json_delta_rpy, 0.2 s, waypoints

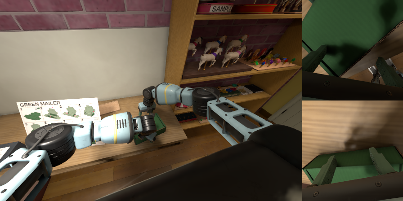R 577 -126 58, -3 21 -98, 13 -97 -21, 70. L 434 -81 61, 32 4 -95, -74 -61 -28, 106. Base. Camera 115 -25 633, 71 -23 -67, -30 -95 0

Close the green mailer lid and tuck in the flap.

{"right": {"position": {"x": 0.6, "y": -0.3, "z": 1.9}, "rotation": {"roll": 0.0, "pitch": -0.1, "yaw": 0.4}, "grip": 0.27}, "left": {"position": {"x": -2.2, "y": -0.1, "z": 4.3}, "rotation": {"roll": -0.2, "pitch": 0.5, "yaw": 0.0}, "grip": 0.60}, "base": {"forward": 0.4, "left": 0.6, "turn_left": 0.0}}
